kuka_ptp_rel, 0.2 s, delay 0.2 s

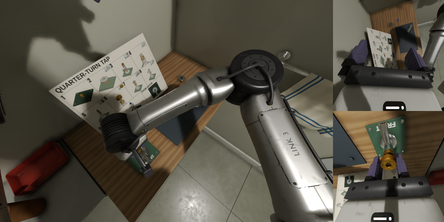R joints 99 1 -98 113 -85 79 -114, 324 100 123, 0 0 -100, -70 71 0, 35. L joints 98 26 -40 92 -95 100 -4, 530 104 518, 48 -54 -70, -87 -42 -27, 94. Torso joints 263. Base. Head -4 62. Camera 225 -5 574, 47 -4 -88, -8 -100 0

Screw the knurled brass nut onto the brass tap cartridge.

R: PTP_REL {A1 -0.14, A2 0.34, A3 -0.52, A4 1.34, A5 -2.26, A6 -1.03, A7 1.37}
R: GRIP(0.0)
